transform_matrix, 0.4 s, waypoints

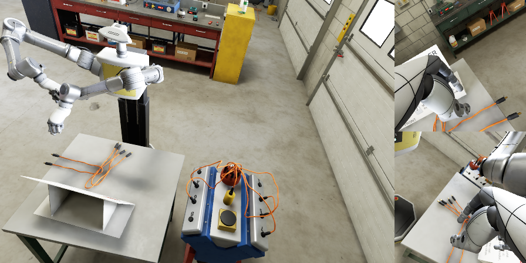R 437 -221 342, -3 -3 -100, 1 100 -3, 15, tips 15 29 134, 17 73 136, 7 47 80, -11 44 71. L 595 -165 271, -3 -16 -99, -100 8 1, 15, tips 15 -28 134, 17 -73 135, 7 -46 80, -11 -44 72. Base. Camera 1423 586 1200, -75 -1 -66, -14 98 14
right matrix: -0.999 0.008 -0.031 0.437 0.009 0.999 -0.034 -0.221 0.030 -0.034 -0.999 0.342; gripper: 0.015; thumb: 0.015 0.029 0.134; index: 0.017 0.073 0.136; middle: 0.007 0.047 0.080; ring: -0.011 0.044 0.071
left matrix: -0.075 -0.997 -0.026 0.595 -0.984 0.078 -0.162 -0.165 0.164 0.013 -0.986 0.271; gripper: 0.015; thumb: 0.015 -0.028 0.134; index: 0.017 -0.073 0.135; middle: 0.007 -0.046 0.080; ring: -0.011 -0.044 0.072
base: 0.000 0.000 0.000

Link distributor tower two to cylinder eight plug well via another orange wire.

right matrix: -1.000 0.011 -0.028 0.438 0.011 0.999 -0.031 -0.220 0.027 -0.031 -0.999 0.344; gripper: 0.016
left matrix: -0.076 -0.997 -0.017 0.583 -0.982 0.078 -0.169 -0.183 0.170 0.004 -0.985 0.115; middle: 0.006 -0.047 0.081; ring: -0.011 -0.043 0.072
